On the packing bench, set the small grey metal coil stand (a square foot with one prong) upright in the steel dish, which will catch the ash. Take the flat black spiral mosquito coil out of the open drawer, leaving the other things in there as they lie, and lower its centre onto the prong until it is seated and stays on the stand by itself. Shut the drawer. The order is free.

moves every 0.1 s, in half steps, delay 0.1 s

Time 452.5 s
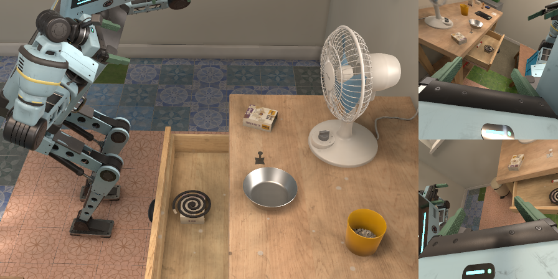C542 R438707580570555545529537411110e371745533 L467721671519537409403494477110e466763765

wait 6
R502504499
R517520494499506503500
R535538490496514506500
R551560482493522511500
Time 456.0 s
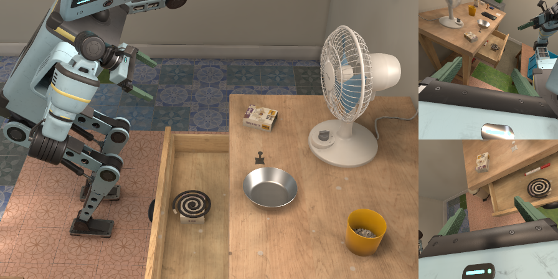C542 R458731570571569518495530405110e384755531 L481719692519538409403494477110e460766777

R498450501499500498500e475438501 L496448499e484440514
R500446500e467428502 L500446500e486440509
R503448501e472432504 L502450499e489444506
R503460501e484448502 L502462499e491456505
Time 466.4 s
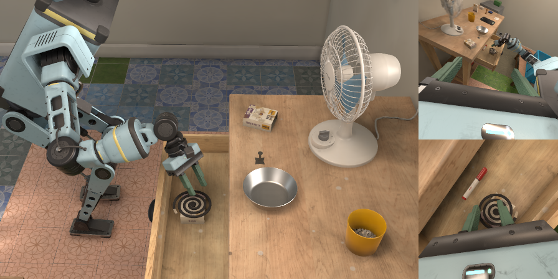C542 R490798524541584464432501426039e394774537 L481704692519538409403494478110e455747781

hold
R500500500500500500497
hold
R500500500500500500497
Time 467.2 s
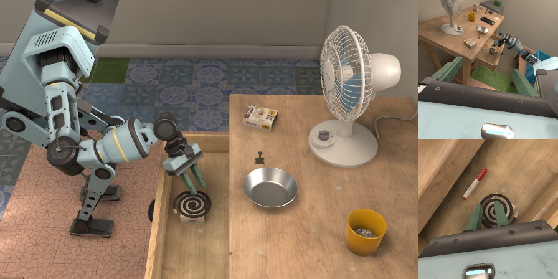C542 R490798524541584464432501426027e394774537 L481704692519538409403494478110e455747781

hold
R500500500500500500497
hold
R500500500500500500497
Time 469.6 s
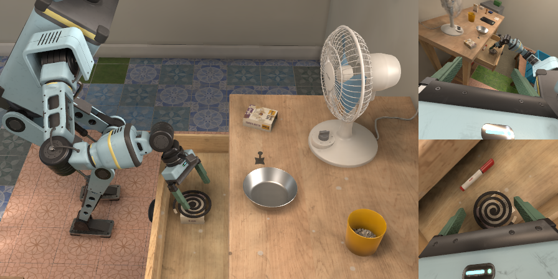C542 R489805523545586476453500412110e388773536 L481704692519538409403494478110e455747781

R498508501501490502500
hold
hold
hold
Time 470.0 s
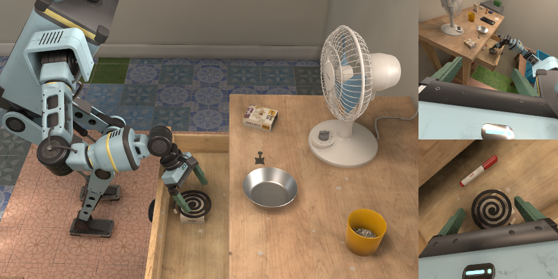C542 R488806523546587479458500409110e387773536 L481704692519538409403494478110e455747781

hold
R499514498501502502500
R499528498501502504500
R499530498501502502500
R499526498
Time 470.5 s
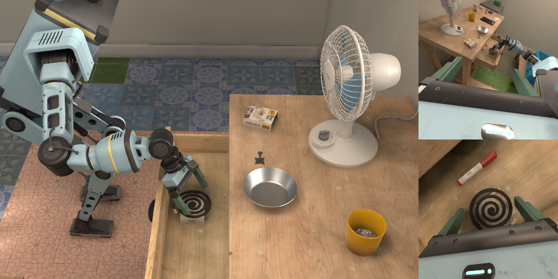C542 R488810523544587479457500410110e388774536 L481704692519538409403494478110e455747781

R498522501
R500516500
R500508500
hold
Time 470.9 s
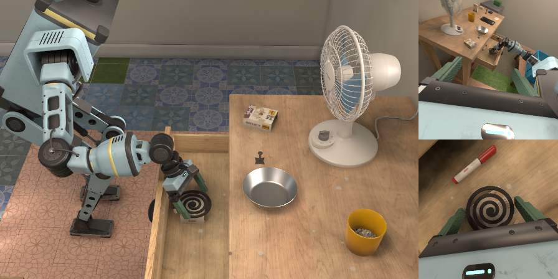C542 R488814523544587479457500410110e387776537 L481704692519538409403494478110e455747781

hold
hold
R502500499500500500497
hold
R500500500500500500497
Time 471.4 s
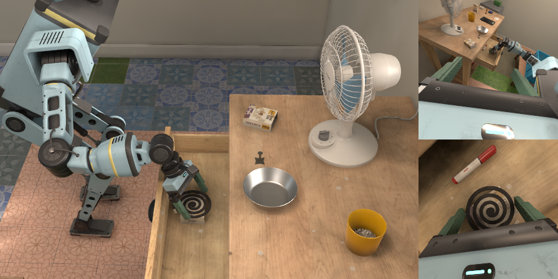C542 R488814523544587479457500410108e387776537 L481704692519538409403494478110e455747781

R498500501500500500497
hold
R500500500500500500497
hold
R500500500500500500497
hold
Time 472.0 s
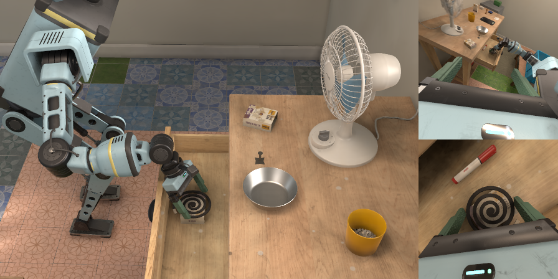C542 R488814523544587479457500410108e387775537 L481704692519538409403494478110e455747781

hold
R500478500
R503454501
R512430504500502500500
R520418508500504500500
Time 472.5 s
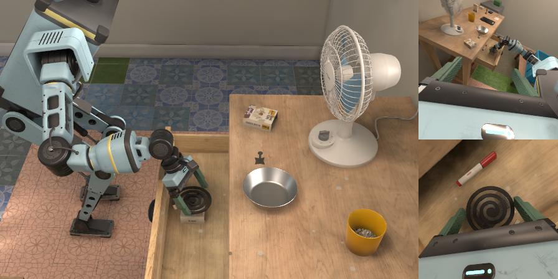C542 R488808523544587479457500410108e388773536 L481704692519538409403494477110e455747781

R528406507499506498500
R531402508499506498500
R536406510499506498500
R545410513499508496500
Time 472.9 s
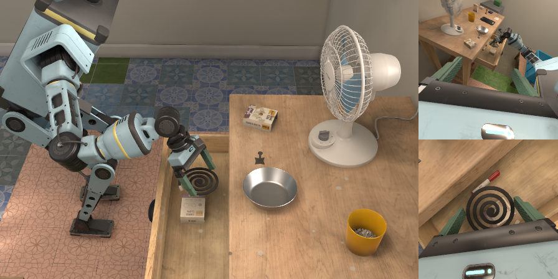C542 R495787525544587477453500412108e397769536 L481704692519538409403494477110e455747781

R559422517499510496500
R571432521498510494500
R584448525498510494500
R592464530498512494500
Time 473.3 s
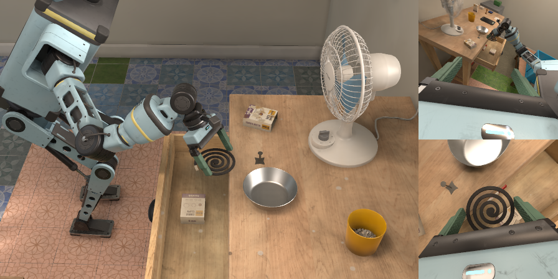C542 R511770530545585472446501416108e421765545 L481704692519538409403494477110e455747781

R596480531497514492500e583470553
R596490529495514493500e575464554
R591496527495512493500e566462553
R581502524498512494500e555464552
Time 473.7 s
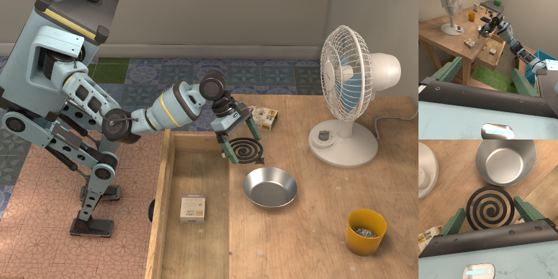C542 R531767536545583466439500421108e438758556 L481704692519538409403494477110e455747781

R552512513
R521522505
R504520501499500498500
hold
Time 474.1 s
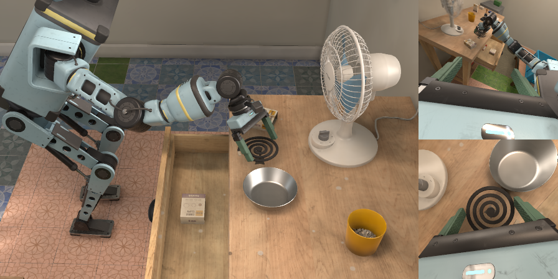C542 R538770538545582464436501423108e442756561 L481704692519538409403494477110e455747781

R502500499499500498500
R500500500
hold
hold
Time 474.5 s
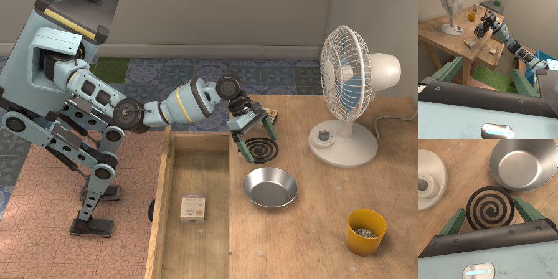C542 R538770538545581464436501423108e442756561 L481704692519538409403494477110e455747781

R504506505
R505512509502500499500
R505516507
R503514503
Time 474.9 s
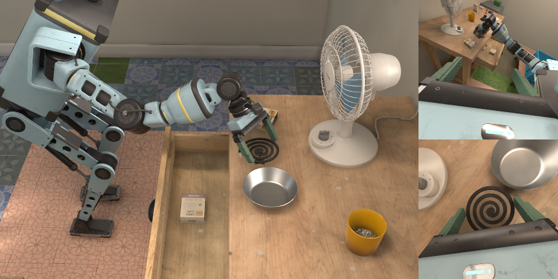C542 R538772539546581464436502423108e442757561 L481704692519538409403494478110e455747781

R501512502
R500510500
R499508498
hold
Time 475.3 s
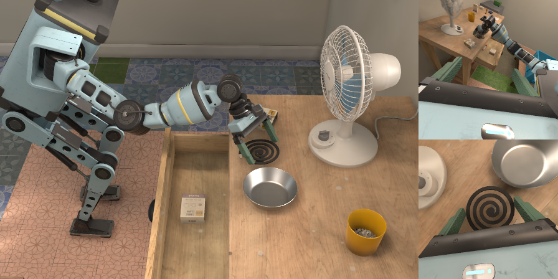C542 R539774539546581464436502423108e442758561 L481704692519538409403494478110e455747781

hold
R499502498
R499496498
R500490500
R500486500
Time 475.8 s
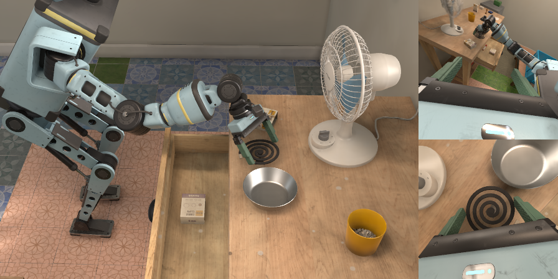C542 R539773539546581464436502423108e442758561 L481704692519538409403494478110e455747781

R500490500
hold
hold
hold
R500504500
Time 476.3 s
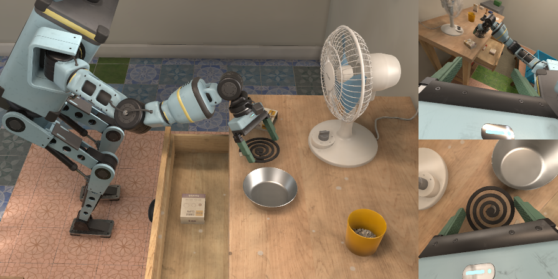C542 R539772539545582464436502423108e442757561 L481704692519538409403494477110e455747781

R500508500
R500512500
R500510500
R500506500
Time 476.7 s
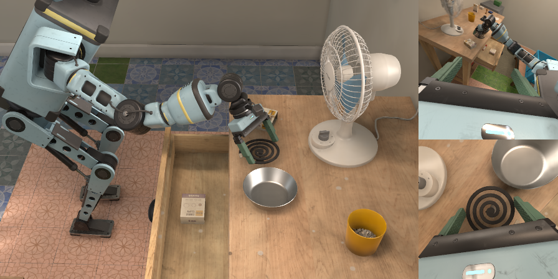C542 R539773539546582464436502423108e442758561 L481704692519538409403494478110e455747781

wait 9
R500502500500500500496
hold
hold
hold
hold
hold
R500502500500500500510
hold
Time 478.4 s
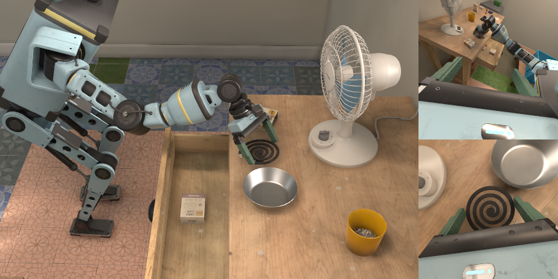C542 R539774539546581464436502423108e442758561 L481704692519538409403494478110e455747781

hold
hold
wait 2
R500498500494510494500
R497498499487520488500e489504487
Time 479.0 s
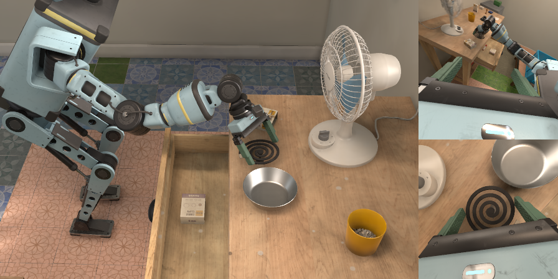C542 R539774539546580461434501425110e442759561 L481704692519538409403494477110e455747781

R498498501483524483500e485500482
R497498499482526481500e490494484
R498498501483528483500e495490493
R498498501484526485500
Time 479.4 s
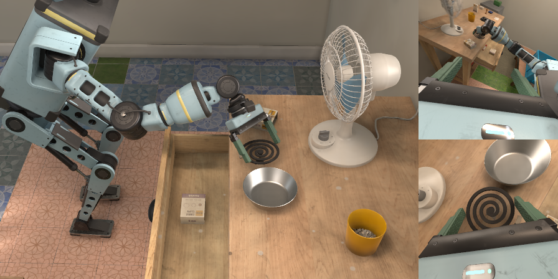C542 R538773539547569445423502436110e439758558 L481704692519538409403494478110e455747781

R498498501490516489500e500496500
hold
hold
hold
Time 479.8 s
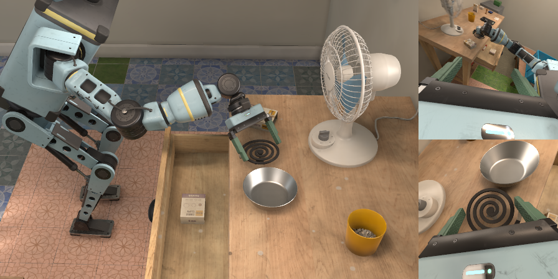C542 R538773539545562436417503444110e439757558 L481704692519538409403494478110e455747781

R501502502501500502497
hold
R500500500500500500497
hold
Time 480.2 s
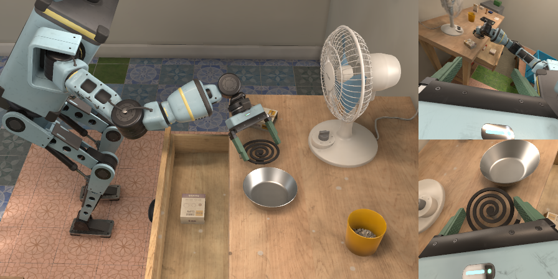C542 R538773539545563437417503444105e440757558 L481704692519538409403494478110e455747781

R500500500500500500497
R500500500
R500500500500498500497
R500500500500498500497
R500500500500500500500
R500500500500500500497
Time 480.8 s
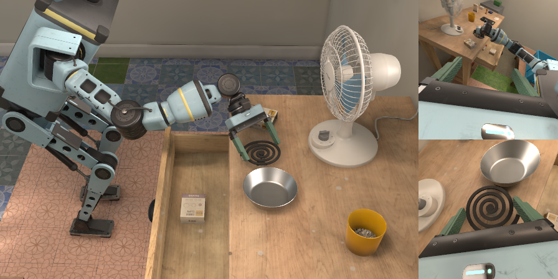C542 R538773539545563437417503444105e439757558 L481704692519538409403494478110e455747781

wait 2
R499480498e501484497
R501458491e501466496
R504436469500492500500e496458489
R505432445502482499500
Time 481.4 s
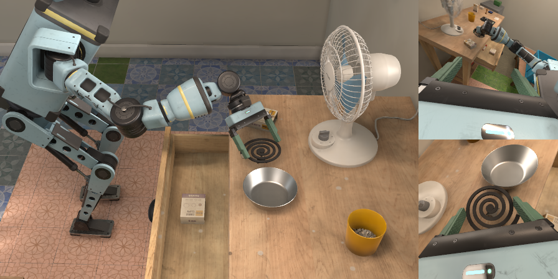C542 R538767538546563437418503443105e439752557 L481704692519538409403494478110e455747781

R508452418502474499500
R513478402502468499500
R513494395502466499500
R512498398501468497500
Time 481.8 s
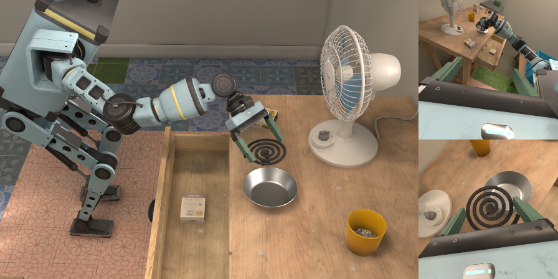C542 R540759523555564446429503430105e436748553 L481704692519538409403494477110e455747781

R509508424499476498500
R506516453499484498500
R505512479
R502506493500498500500
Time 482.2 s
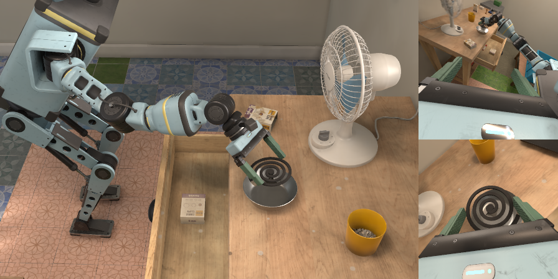C542 R541760506565564458443504418105e435746552 L481704692519538409403494477110e455747781

R500500500
hold
hold
R499516498
R499532498
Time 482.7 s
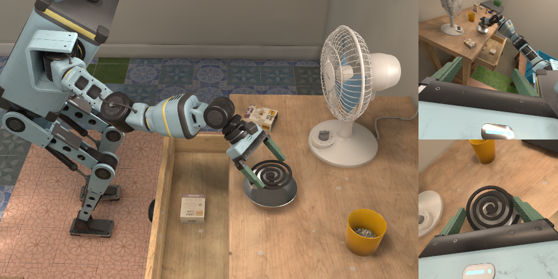C542 R541761505565564459444504417105e435746553 L481704692519538409403494478110e455747781

R499540498
R499536498
R500532500
R500524500
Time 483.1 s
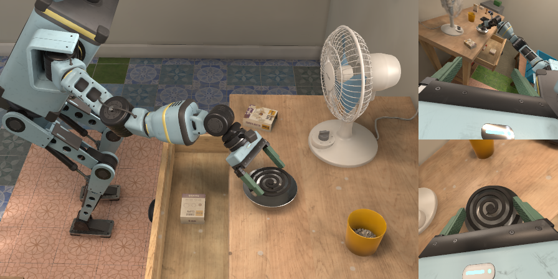C542 R541769505565564459444504417105e434750551 L481704692519538409403494477110e455747781

R500518500
R500514500
hold
hold
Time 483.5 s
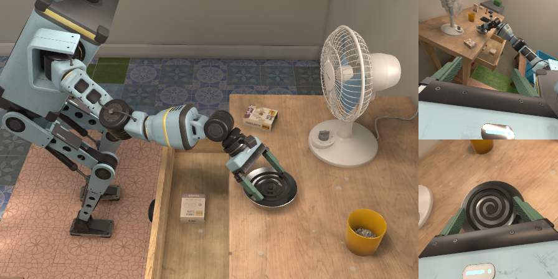C542 R541772505565564459444504417105e433752551 L481704692519538409403494477110e455747781

hold
hold
R499502498500500500505
hold
hold
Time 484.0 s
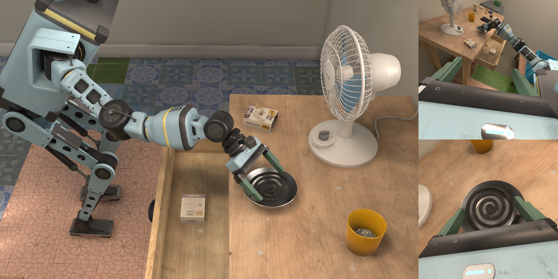C542 R541773505565564459444504417110e433752551 L481704692519538409403494478110e455747781

hold
R498478501
R492460501500498500500
R460460495500494500500
